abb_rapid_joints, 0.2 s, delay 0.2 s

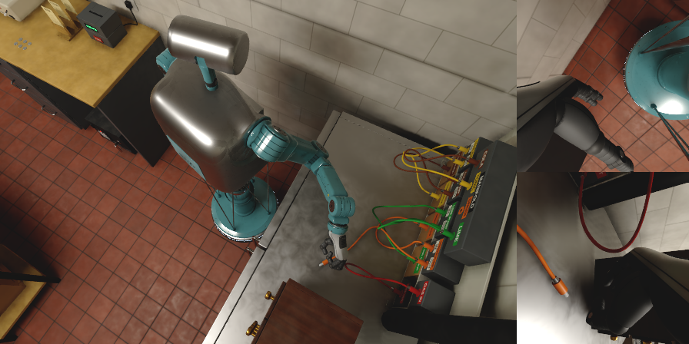R joints 37 8 99 127 -59 -71 -25, -69 -598 1143, -53 14 -84, -38 -92 9, 12, tips 17 28 106, 18 66 107, 6 43 74. L joints 5 7 -33 26 17 -40 26, 93 230 657, -75 -4 -66, -65 -16 75, 96, tips 15 12 123, 21 -106 124, 4 -106 125. Torso joints 524. Base. Camera -298 -560 2282, 25 30 -92, 70 -71 -5
T_ROB_R: MoveAbsJ [36.7,7.7,98.8,127.5,-59.4,-70.7,-25.4], vmax, fine, tool0;
T_ROB_R: g_MoveTo 11.8;
T_ROB_R: Set_thumb [17.3,27.9,106.4];
T_ROB_R: Set_index [17.7,66.0,107.4];
T_ROB_R: Set_middle [6.5,43.4,74.3];
T_ROB_L: MoveAbsJ [4.8,6.6,-33.2,26.4,17.4,-39.7,25.7], vmax, fine, tool0;
T_ROB_L: g_MoveTo 96.0;
T_ROB_L: Set_thumb [15.2,12.0,123.1];
T_ROB_L: Set_index [21.2,-105.7,124.2];
T_ROB_L: Set_middle [4.1,-106.2,125.3];
Set_torso [524.2];
Set_base [0.0,0.0,0.0];

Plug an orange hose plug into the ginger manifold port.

T_ROB_R: MoveAbsJ [35.1,4.3,98.1,122.6,-63.6,-69.1,-25.3], vmax, fine, tool0;
T_ROB_R: g_MoveTo 12.0;
T_ROB_R: Set_thumb [17.4,27.7,106.5];
T_ROB_R: Set_index [17.7,66.1,107.5];
T_ROB_R: Set_middle [6.5,43.4,74.4];
Set_base [0.0,-0.2,0.0];
